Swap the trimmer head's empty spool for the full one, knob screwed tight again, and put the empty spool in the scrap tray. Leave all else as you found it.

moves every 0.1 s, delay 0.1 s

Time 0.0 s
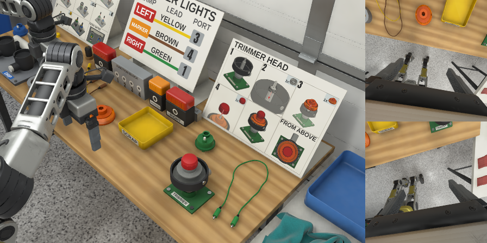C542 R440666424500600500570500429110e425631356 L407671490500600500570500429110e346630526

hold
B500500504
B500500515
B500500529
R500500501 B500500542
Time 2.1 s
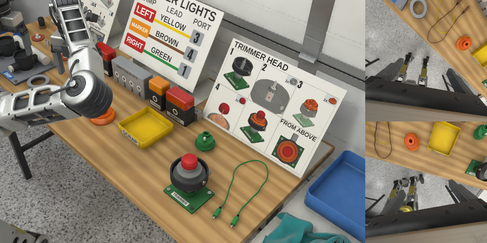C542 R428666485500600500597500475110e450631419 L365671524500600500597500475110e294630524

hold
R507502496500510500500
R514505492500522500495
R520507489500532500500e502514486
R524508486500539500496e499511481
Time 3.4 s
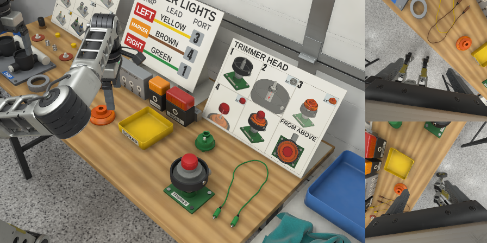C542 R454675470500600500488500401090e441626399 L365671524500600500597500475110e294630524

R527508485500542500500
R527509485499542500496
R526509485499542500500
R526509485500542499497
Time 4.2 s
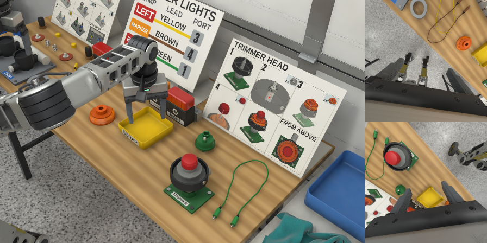C542 R477683457499600500401499485076e436620397 L365671524500600500597500475110e294630524

R526508485499542499500
R526509485500542500496
R526509485500542500500
R526509485500542499497
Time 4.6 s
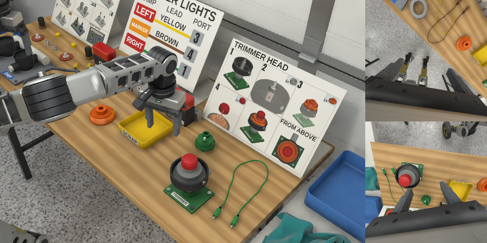C542 R489686450499600500413499548069e438619401 L365671524500600500597500475110e294630524

R526509485500542499500
R525508486500540500500
R520507489500531500500
R514505492500521500500
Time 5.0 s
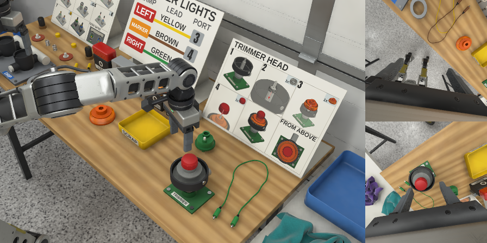C542 R500690443499600500459500591066e441620405 L365671524500600500597500475110e294630524

R507502496500512499500
R502501498499505499497
R500500499499501500497
hold
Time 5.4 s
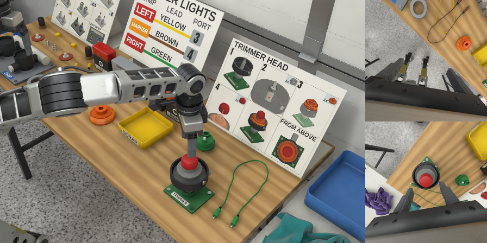C542 R504692441500600500479500598063e442621407 L365671524500600500597500475110e294630524

hold
R500500501
hold
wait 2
R501510500
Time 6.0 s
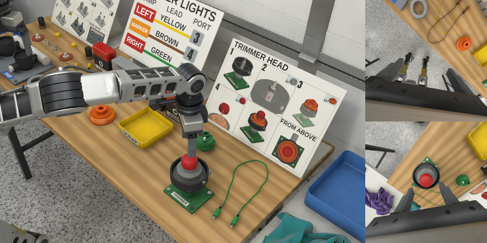C542 R504692441500600500479500598063e442621407 L365671524500600500597500475110e294630524

R502521500500500500497
R502530500
R501533500
R500528500
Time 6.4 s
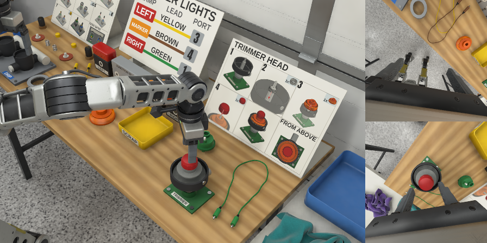C542 R505700441500600500479500598060e444625408 L365671524500600500597500475110e294630524

R500518500
R500509500
hold
hold
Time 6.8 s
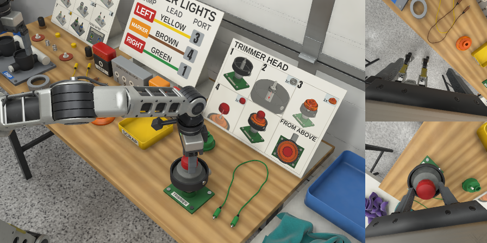C542 R505709441500600500479500598060e446628408 L365671524500600500597500475110e294630524

R500499500500500500460
R500499500500500500460
R500500500500500500460
R500500501501500500490
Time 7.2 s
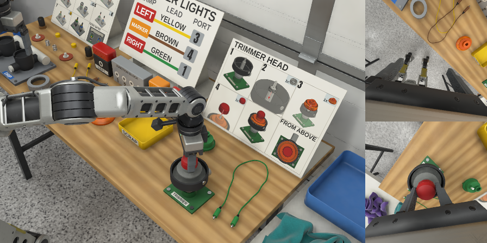C542 R505709441500600499479501598044e446628408 L365671524500600500597500475110e294630524

R500500501501500500490
R500500501501500500490
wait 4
R500500500501478500500
R500500500501455500500
R500500500501447500500
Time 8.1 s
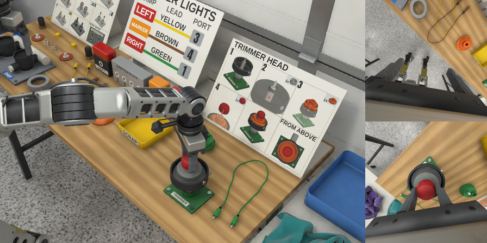C542 R505709441500600499457501590044e446629408 L365671524500600500597500475110e294630524

R500500501501447500500
R500500501501446500500
R500500501501446501500
R500500501501447501500
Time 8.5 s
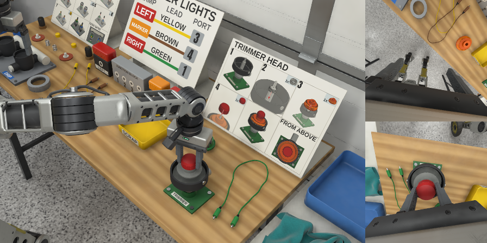C542 R505709441500600499405501531044e446632405 L365671524500600500597500475110e294630524

R500500501501447501500
R499500501500446501500
R499500501500446501500
R499500501500447501500
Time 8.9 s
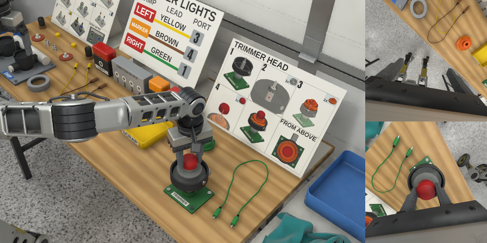C542 R505709441501600500412501452044e446634403 L365671524500600500597500475110e294630524

R499500501500447501500
R499500501500446501500
R498500501499446501500
R498500500499447501500
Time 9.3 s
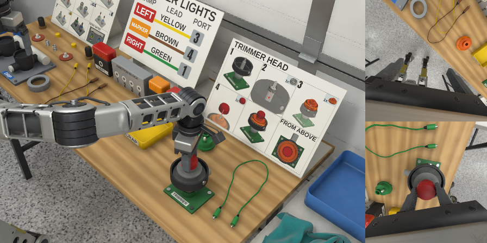C542 R505708441501600501475501403044e447637401 L365671524500600500597500475110e294630524

R498500500499450501500
R498500500499469500500
hold
hold
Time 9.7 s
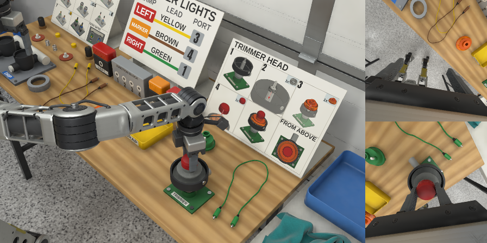C542 R505708441500600501532501405044e447638401 L365671524500600500597500475110e294630524

R498500500499500501500
hold
hold
R500500500500500500500
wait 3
R499500500499502500514
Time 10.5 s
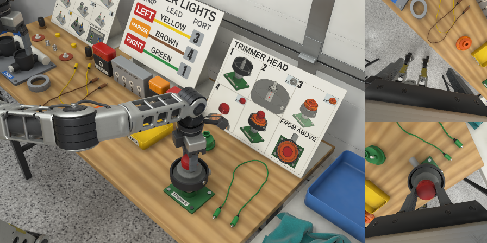C542 R505708441500600501533501406044e447638401 L365671524500600500597500475110e294630524

R498500499499507500512
R499500499499525500500
R500500499500544500500
R500500500500554500500
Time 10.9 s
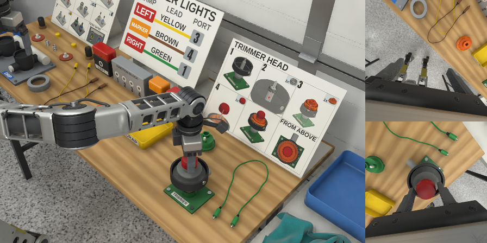C542 R505709441500600500506500400056e447638401 L365671524500600500597500475110e294630524

R500500500500557500500
R500500500500558500500
R500499500501558500500
R500499500500557500500
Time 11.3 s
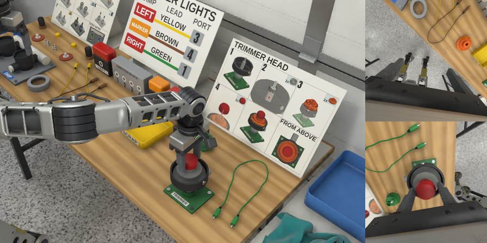C542 R505709441500600500428500431056e447635403 L365671524500600500597500475110e294630524

R500500500500557500500
R500501500500558500500
R500500500500558500500
R501499500500557500500
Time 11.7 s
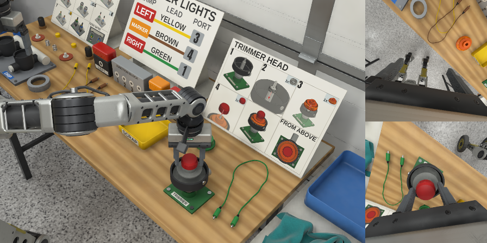C542 R505709441500600500402500522056e446631405 L365671524500600500597500475110e294630524

R500499500500557500500e499494504
R500500500500558500500
R500501500500558500500
R500500500500557500500
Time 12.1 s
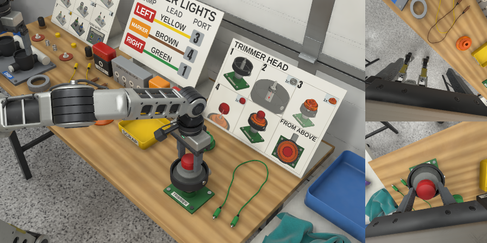C542 R505708441500600500445500584056e446629407 L365671524500600500597500475110e294630524

R500500500500557500500
R500500500499557500500
R500500500499557500500
R500500500500558500500
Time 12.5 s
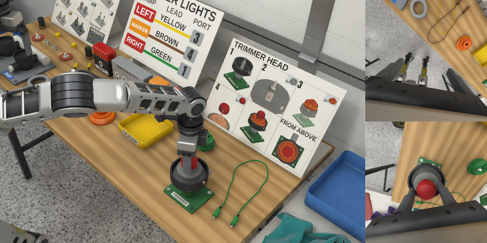C542 R505708441500600500529500596056e446625411 L365671524500600500597500475110e294630524

R500500500500558500500
R500499500500557500500
R500500500500557500500
R500500500500557500500
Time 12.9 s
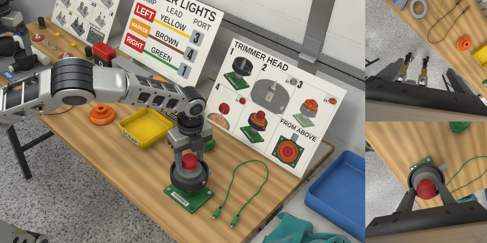C542 R505708441500600500592500539056e445621417 L365671524500600500597500475110e294630524

R500500500500557500500
R500500500500557500500
R500500500500554500500
R500500500500533500500
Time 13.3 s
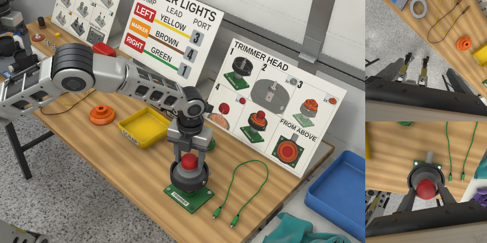C542 R505708441500600500589500455056e444618425 L365671524500600500597500475110e294630524

R500500500500511500500
hold
hold
R500500500500498500460
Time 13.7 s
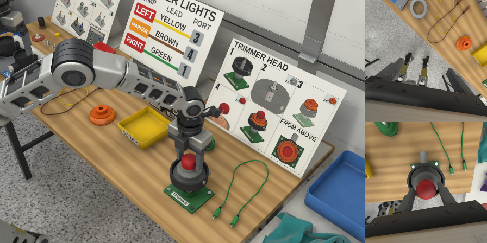C542 R505708441500600500579500438056e444617428 L365671524500600500597500475110e294630524

R500500500500494500460
R500499500500475500490
R500499500500454500490
R500499500500444500490
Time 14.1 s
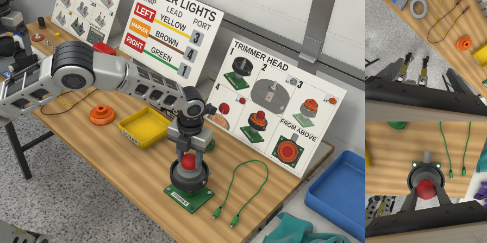C542 R505708441500600500592500461044e444618426 L365671524500600500597500475110e294630524

R500500500500442500500
R500500500500442500500
R500500500500442500500
R500500500500441500500
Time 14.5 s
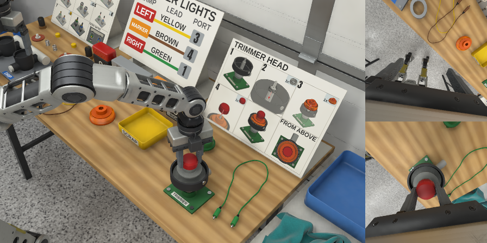C542 R505708441500600500588500547044e445621418 L365671524500600500597500475110e294630524

R499500500500441500500
R499500500500441500500
R499499500500441500500
R499499500500442500500
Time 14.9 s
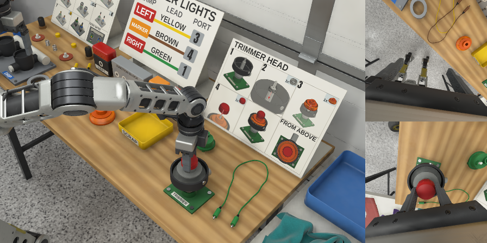C542 R505708441500600500507500600044e446625411 L365671524500600500597500475110e294630524

R499499500500442500500
R499499500500441500500
R499499500500441500500
R499499500500442500500
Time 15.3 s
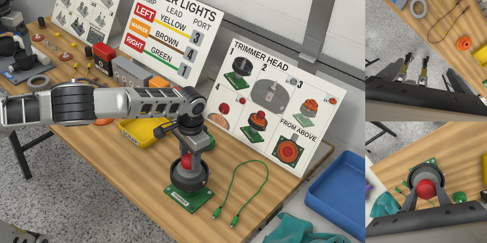C542 R505708441500600500435500576044e446629407 L365671524500600500597500475110e294630524

R499499499500442500500
R499499499500441500500
R500499499500441500500
R500499500500441500500
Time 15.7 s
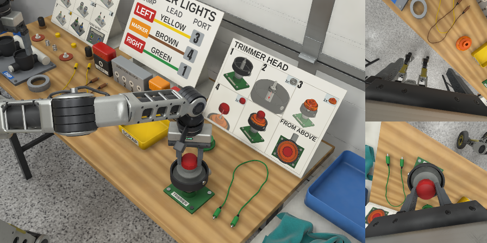C542 R505708441500600500401500485044e446633404 L365671524500600500597500475110e294630524

R500499500500441500500
R500499499500441500500
R500500499500442500500
R500500500500442500500
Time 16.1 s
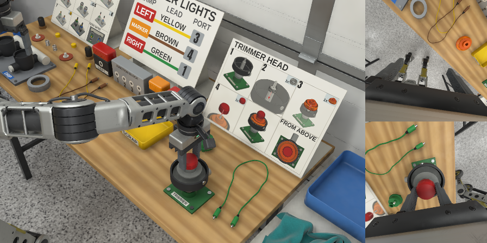C542 R505708441500600500449500414044e447636402 L365671524500600500597500475110e294630524

R500500500500445500500
R500500500500466500500
R500500500500488500500
hold
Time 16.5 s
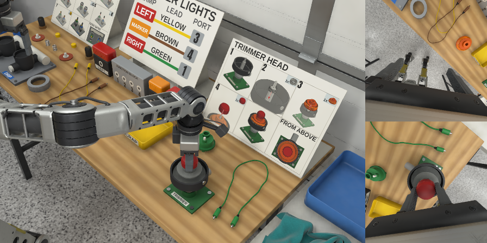C542 R505708441500600500499500400044e447637401 L365671524500600500597500475110e294630524

hold
R500500500500501500515
R500500500500506500512
R500500500500524500500
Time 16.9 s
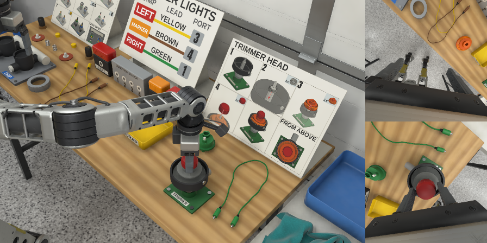C542 R505708441500600500498500400057e447637401 L365671524500600500597500475110e294630524

R500500500500542500500
R500500500500551500500
R500499500500553500500e500498501
R500499500500554500500
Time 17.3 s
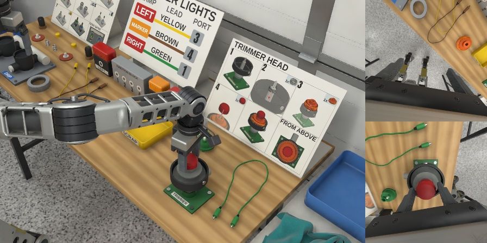C542 R505708441500600500439500421056e447635402 L365671524500600500597500475110e294630524

R500500500500554500500
R500500500500554500500
R500500500500555500500
R500500500500555500500
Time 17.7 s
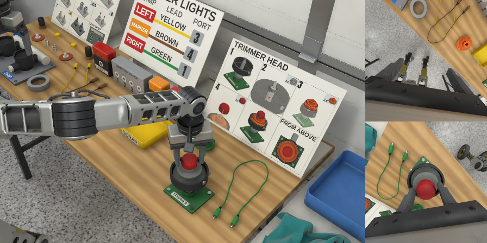C542 R505708441500600500400500491056e446634403 L365671524500600500597500475110e294630524

R500500500500554500500
R500500500500554499500
R500500500500554499500
R500500500500554500500
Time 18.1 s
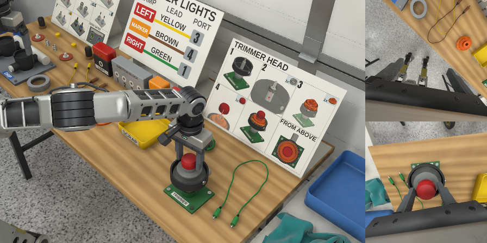C542 R505708441500600500426500568056e446630406 L365671524500600500597500475110e294630524

R500500500500554501500
R500499500500554500500
R500500500500554500500
R500500500500554500500
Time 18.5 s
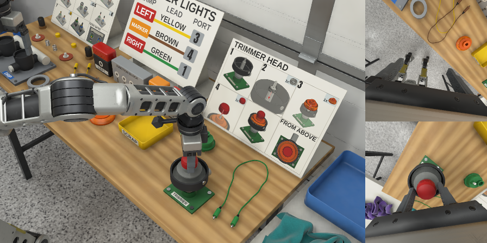C542 R505708441500600500500500600056e446627409 L365671524500600500597500475110e294630524

R501500500500554500500
R500500500500554500500
R500500500500554500500
R499500500500554500500
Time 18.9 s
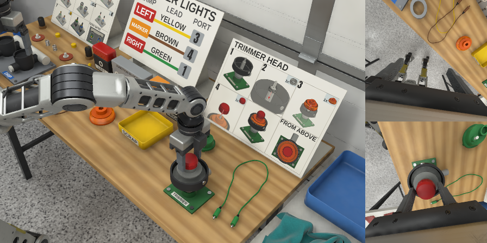C542 R505708441500600500580500560056e445622415 L365671524500600500597500475110e294630524

R500500500500554500500
R500500500500554500500
R500500500500554500500
R500500500500554500500
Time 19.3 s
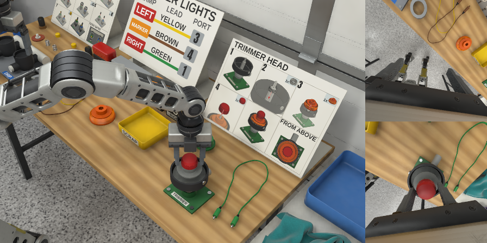C542 R505708441500600500600500492056e444619420 L365671524500600500597500475110e294630524

R500500500500550501500
R500500500500531500500
hold
R500499500500501500500
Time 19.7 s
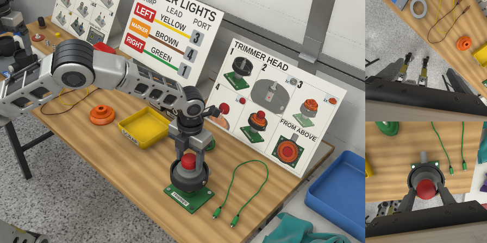C542 R505708441500600500578500438056e444617427 L365671524500600500597500475110e294630524

hold
hold
R500501500500499500460
R500500500500494500460
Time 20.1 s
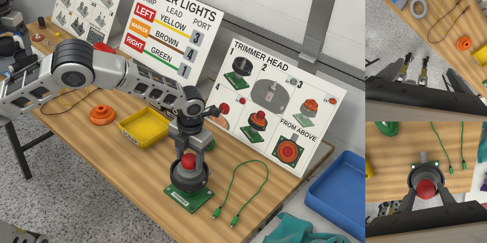C542 R505708441500600500579500438055e444617427 L365671524500600500597500475110e294630524

R500500500500476500460
R500500500500458500490
R500500500500449500490
R500500500500446500490
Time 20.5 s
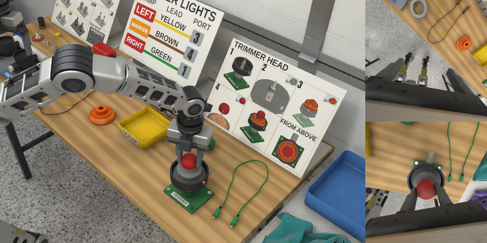C542 R505708441500600500598500478045e444618424 L365671524500600500597500475110e294630524

R500500500500446500500
R500500500500446500500
R500500500500446500500
R500500500500446500500
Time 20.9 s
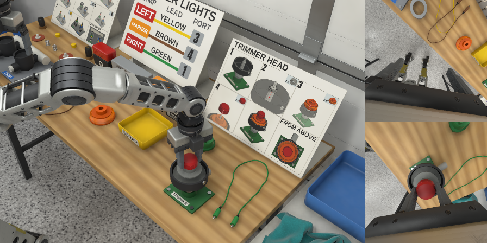C542 R505708441500600500582500557045e445621417 L365671524500600500597500475110e294630524

R500500500500446500500
R499500500500446500500
R499500500500446500500
R499500500500445500500
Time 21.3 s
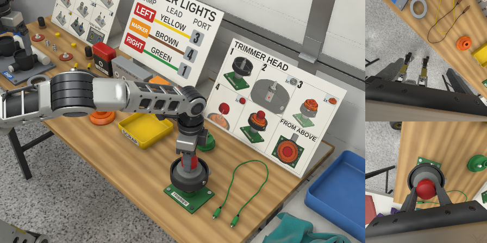C542 R505708441500600500504500600045e445626410 L365671524500600500597500475110e294630524

R499500500500445500500
R499500500500446500500
R499500500500446500500
R500500500500446500500
